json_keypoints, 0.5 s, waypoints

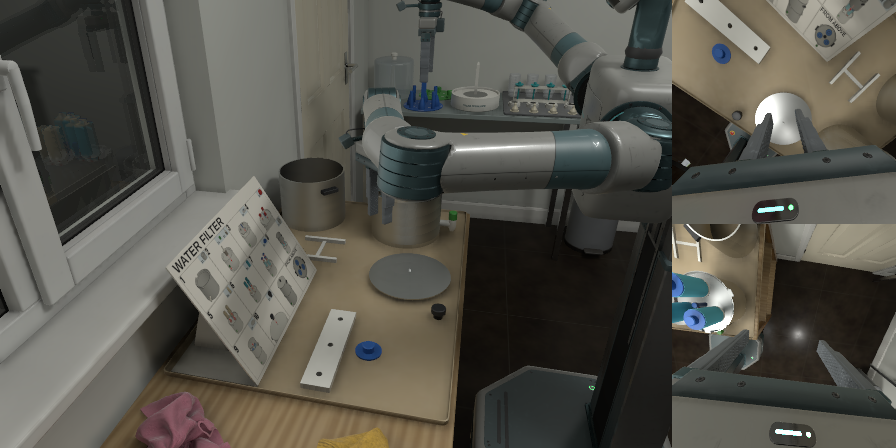R 525 -471 404, 0 0 -100, 0 -100 0, 128. L 558 122 214, 0 0 -100, 75 -67 1, 42. Base. Camera 362 1202 790, 24 -84 -48, -97 -25 -3
{"right": {"points": [525.4, -471.2, 524.3, 525.2, -396.9, 404.5, 525.2, -544.9, 404.2]}, "left": {"points": [557.7, 122.1, 334.1, 581.2, 101.1, 214.3, 535.0, 142.3, 214.0]}, "base": [0.0, 0.0, 0.000]}

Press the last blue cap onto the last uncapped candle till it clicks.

{"right": {"points": [525.5, -470.4, 524.5, 525.2, -396.3, 404.6, 525.2, -544.3, 404.5]}, "left": {"points": [540.1, 309.4, 242.4, 563.2, 288.8, 122.4, 517.1, 330.0, 122.4]}}
